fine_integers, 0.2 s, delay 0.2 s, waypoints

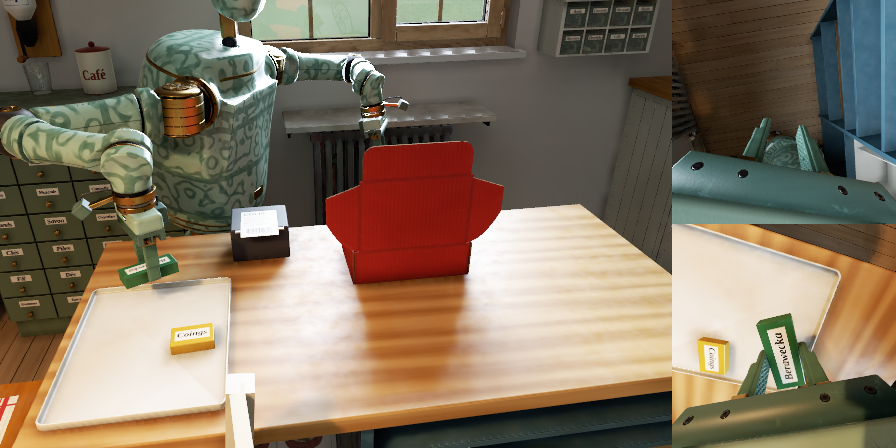R 191 -552 84, 0 -1 -100, -79 61 -1, 39. L 456 213 48, 19 1 -98, 4 -100 0, 36. Base. Camera 750 -1261 593, -25 85 -45, 96 28 -2
19128,-55151,8381,-13850,28189,-145,3949,45566,21289,4794,-31192,-594,-3041,3607,0,0,0

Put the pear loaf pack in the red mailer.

26403,-47866,10381,-18123,25660,-153,3681,45626,21280,4716,-31160,-708,-3117,3607,-10,-17,4
